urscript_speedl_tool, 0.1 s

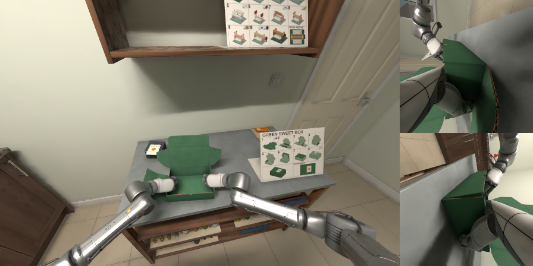R 65 690 475, -6 73 68, -100 -1 -8, 6, tips 17 39 133, 24 60 134, 6 62 134, -11 62 131. L -170 691 459, -4 67 74, -100 -1 -4, 0, tips 17 -40 134, 24 -55 135, 6 -56 134, -12 -55 131. Base. Camera 716, 0 59 81, 100 0 0

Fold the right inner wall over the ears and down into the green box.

speedl(in_tool([0.007, 0.004, -0.003, -0.01, -0.01, 0.06]), a=5) # right
rq_move(254) # right
set_thumb([-0.001, 0.012, 0.001]) # right
set_index([0.001, -0.013, 0.008]) # right
set_middle([0.000, 0.000, 0.000]) # right
set_ring([0.000, 0.000, 0.000]) # right
speedl(in_tool([0.000, 0.000, 0.000, 0.02, 0.20, 0.00]), a=5) # left
rq_move(253) # left
set_thumb([0.000, 0.000, 0.000]) # left
set_index([0.001, -0.010, 0.000]) # left
set_middle([0.000, -0.010, 0.000]) # left
set_ring([0.000, -0.010, -0.001]) # left
set_base([0.000, 0.000, 0.00])
